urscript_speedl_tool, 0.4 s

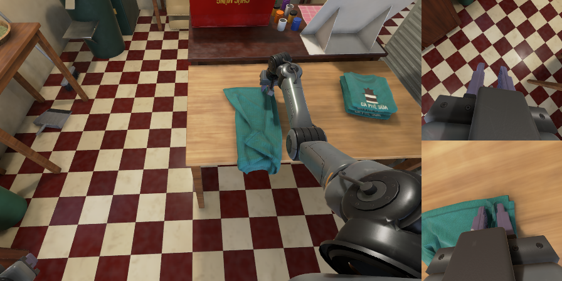R 269 691 733, 2 94 34, 100 0 -5, 22. L -449 564 -2, -44 82 37, 69 5 72, 28. Base. Head -52 58. Camera 1497, 0 85 53, 100 0 0

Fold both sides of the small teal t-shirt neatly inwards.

speedl(in_tool([0.001, -0.017, -0.006, 0.00, 0.00, 0.00]), a=5) # right
rq_move(178) # right
speedl(in_tool([0.000, 0.000, 0.000, 0.00, 0.00, 0.00]), a=5) # left
rq_move(178) # left
set_base([0.000, 0.000, 0.000])
set_head([0.00, 0.00])
